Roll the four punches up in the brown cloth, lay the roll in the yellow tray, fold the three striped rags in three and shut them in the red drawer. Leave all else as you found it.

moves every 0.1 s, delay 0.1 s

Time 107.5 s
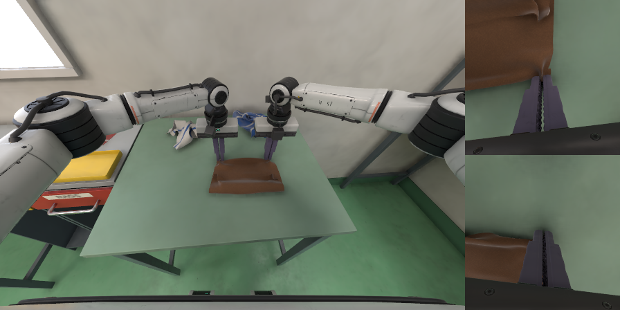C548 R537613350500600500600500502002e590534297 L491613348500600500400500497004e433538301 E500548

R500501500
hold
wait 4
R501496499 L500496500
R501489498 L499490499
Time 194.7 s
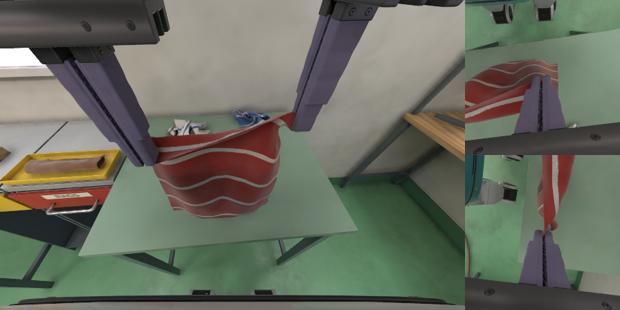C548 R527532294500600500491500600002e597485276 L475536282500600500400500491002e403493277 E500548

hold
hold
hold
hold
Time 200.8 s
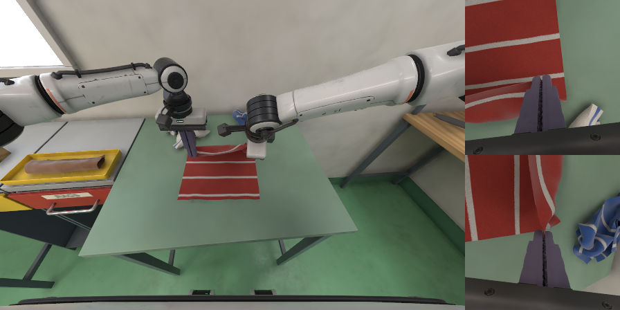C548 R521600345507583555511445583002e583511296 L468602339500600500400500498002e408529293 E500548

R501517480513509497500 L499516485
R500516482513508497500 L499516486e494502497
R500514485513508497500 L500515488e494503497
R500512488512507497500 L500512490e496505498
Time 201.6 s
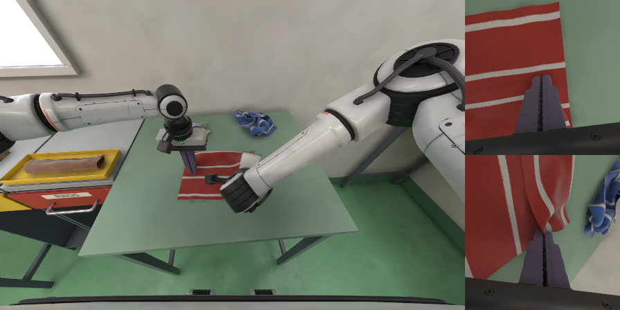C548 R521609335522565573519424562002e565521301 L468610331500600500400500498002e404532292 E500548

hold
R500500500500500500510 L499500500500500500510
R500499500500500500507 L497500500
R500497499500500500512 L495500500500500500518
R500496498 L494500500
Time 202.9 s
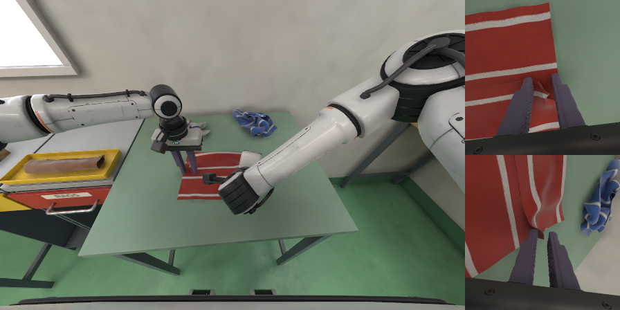C548 R520605333522564573519424562016e565519301 L464610331500600500400500498028e402532290 E500548

R500500500
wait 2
R500497495496498501500 L500493496500494500500
R501494489491496502503 L499488493500488500500
R501492487489495503500 L499486492501485500500
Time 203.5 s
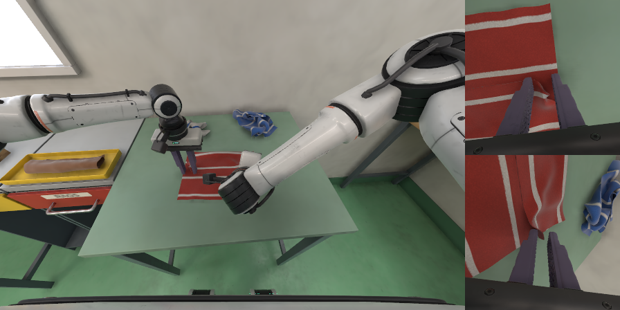C548 R520604331520568571518427565016e569516300 L465608330501600500400500492028e401531289 E500548

R501493488489495503504 L499487491500484500500
R501496488489495503500 L499490491500484500500
R500498488489495503504 L499494491500483500500
R500499489489496502500 L499497491499483500500
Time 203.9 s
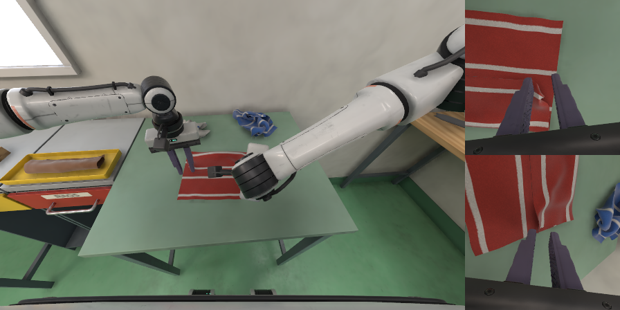C548 R521602326512580559516440578021e579512297 L464604326500600501405501468028e398529288 E500548

R501499490489497501500 L498499490499483500500e496496497
R502500491490497502500 L497500490500482500500e495494496
R502500491491497502500 L497499490500482500500e495497496
R502501491491497501503 L497499489499482500500
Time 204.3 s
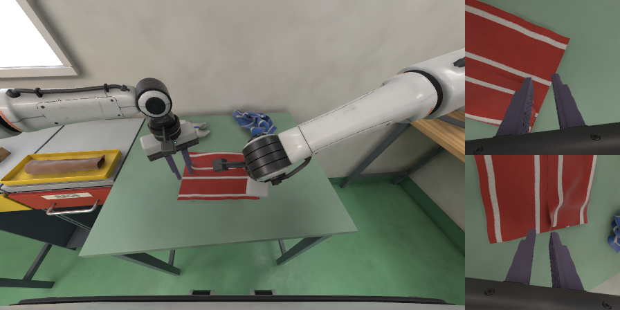C548 R522602321506588547513453587021e586511295 L463603322500600501418501443028e396528286 E500548

R501500492491497501500 L496499489499482500500
R501501492491497501500 L496500490500481500500
R502501492491497501500 L497500491500481500497
R502501492491497501500 L497500491500482500500
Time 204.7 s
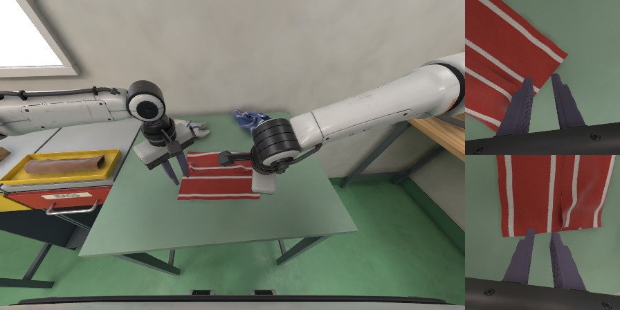C548 R522602318503594534509466593024e591512294 L462603317500600500437501422028e394528284 E500548

R501501492491497501500 L496500491500482500500
R501501492491497500500 L497500491499482500497
R502502493491497500500 L498501492499483500500
R502504494491498500500 L498503493500483500500e497497497
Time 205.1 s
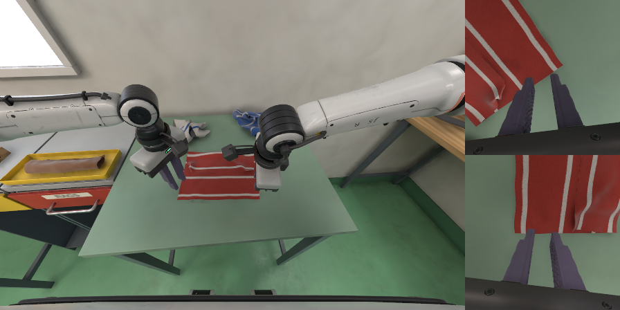C548 R523602314501598521505479598024e594513293 L460603313500600500461500408025e391528282 E500548

R502506494491498500500e500503501 L498505493500483500500
R501508494492497500500 L499507493500484500500
R501509494492497501500 L499509494500485500500
R502510494492498500500 L499509495499485500500
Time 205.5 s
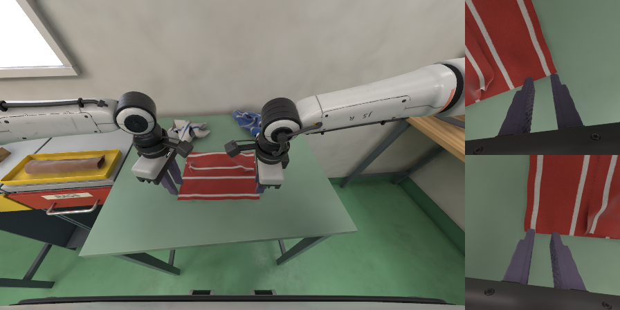C548 R523606311500600508501492600024e594516294 L460606310500600500486501401025e390529281 E500548

R501509495494498500500 L499508496499486500500
R500506497496498500500 L499505497500492500500
hold
hold
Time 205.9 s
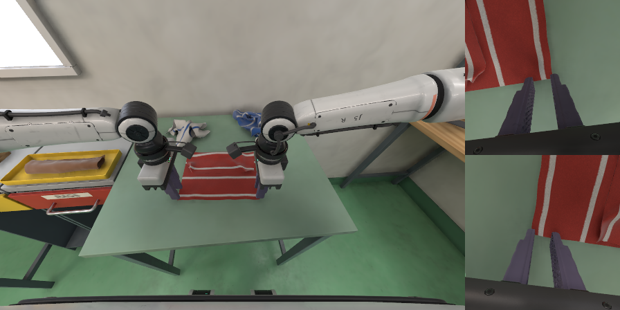C548 R524609310500600500498500600024e594519294 L459609308500600500502500400025e390530281 E500548

hold
R500504500 L500505501
R501508500 L500509501
R501510500 L500510501
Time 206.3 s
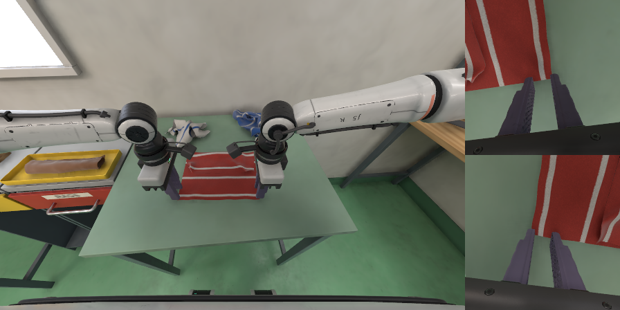C548 R524610310500600500498500600024e594519295 L459610308500600500501500400025e390531281 E500548

R500510500500500500497 L500509501500500500496
R500506501 L500506501
R500502502501500500493 L500502502500500500492
R500502503 L500502503
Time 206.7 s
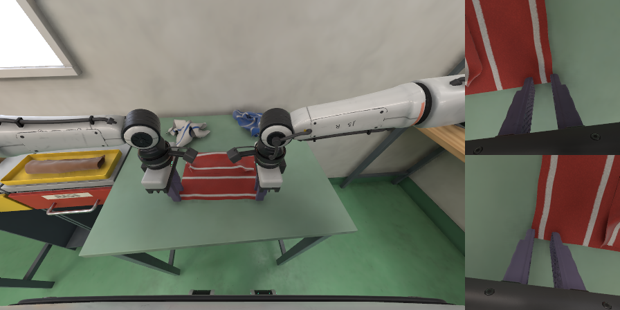C548 R524613310500600500498500600024e593521295 L459613309500600500501500400024e390532282 E500548

R500502503500500500490 L500502502500500500494
R500502503 L500502502
R500502502499501500497 L500502502500500500497
R500502502 L500502503
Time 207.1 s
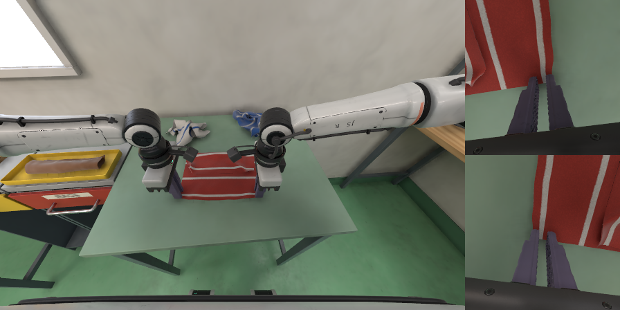C548 R524613311500600500498499600008e593521295 L459613310500600500502500400009e390532282 E500548

R500502503500500500497 L500502503500500500497
L500502503
R501502502 L500502503500500501495
R501502503
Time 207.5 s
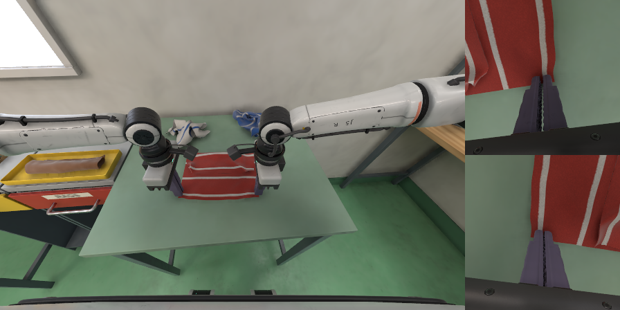C548 R524613312500600500498500600001e593521295 L459613311501600500501500400000e391532282 E500548

L499502502
hold
R500502501
hold
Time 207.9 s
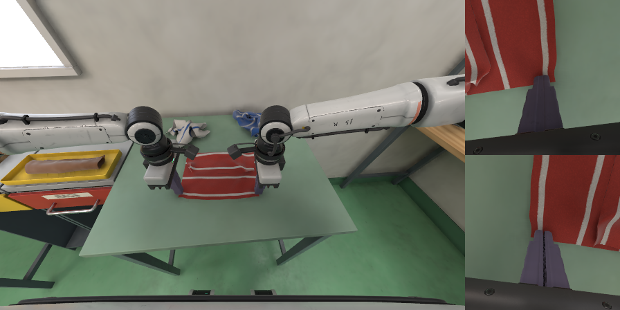C548 R524613313500600500498500600001e593521295 L459613312500600500501500400000e391532282 E500548

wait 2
R500499500 L500499500
R500496500500500499519 L500497500500500500520
R500496498 L500496499
R499498497500500500538 L501497497500500500538
